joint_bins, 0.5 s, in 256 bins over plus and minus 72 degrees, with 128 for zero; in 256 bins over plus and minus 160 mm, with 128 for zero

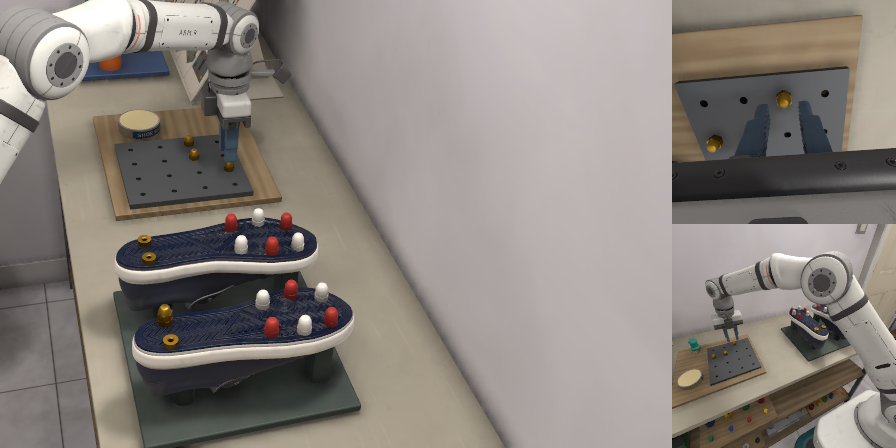R joints -36 39 69 0 71 36, 579 382 844, 0 -1 -100, 1 -100 1, 28. Torso joints 294. Base. Camera 281 -868 1663, 30 74 -60, 95 -31 10

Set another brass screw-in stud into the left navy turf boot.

128 130 132 128 121 127 64 128 128 128 128
